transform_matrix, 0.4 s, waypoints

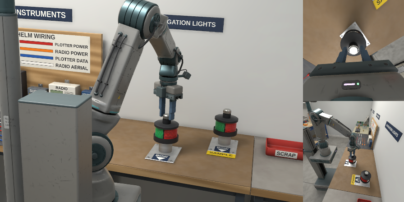R 471 -154 151, 0 -1 -100, -62 -78 1, 41. Camera -878 -347 601, 94 18 -28, 20 -98 4
matrix: 0.783 -0.622 0.001 0.471 -0.622 -0.783 -0.008 -0.154 0.006 0.006 -1.000 0.151; gripper: 0.041

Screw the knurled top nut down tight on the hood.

matrix: 0.856 -0.518 0.002 0.471 -0.518 -0.856 -0.004 -0.154 0.004 0.003 -1.000 0.151; gripper: 0.001
